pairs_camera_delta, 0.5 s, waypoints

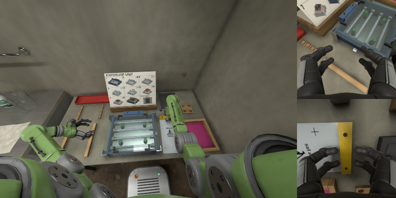R 177 167 920, 0 63 78, -4 -78 63, 36, tips 18 -26 131, 18 26 130, -18 26 130, -18 -26 130. L -406 203 688, 58 13 80, 57 64 -52, 70, tips 19 43 147, 18 -43 146, -18 -43 146, -18 43 146. Base. Camera 833, 0 -63 -78

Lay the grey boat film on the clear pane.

R: position x=+0 y=+11 z=+11 rotation rx=+0.0 ry=+0.6 rz=-0.1 grip=+1 thumb thumb_x=+0 thumb_y=+0 thumb_z=+0 index index_x=+0 index_y=+0 index_z=+0 middle middle_x=+0 middle_y=+0 middle_z=+0 ring ring_x=+0 ring_y=-1 ring_z=+0 | L: position x=+0 y=+0 z=+0 grip=+1 thumb thumb_x=+0 thumb_y=+0 thumb_z=+0 index index_x=+0 index_y=+0 index_z=+0 middle middle_x=+0 middle_y=+0 middle_z=+0 ring ring_x=+0 ring_y=+1 ring_z=+0 | base forward=+0 left=+0 turn_left=+0.0
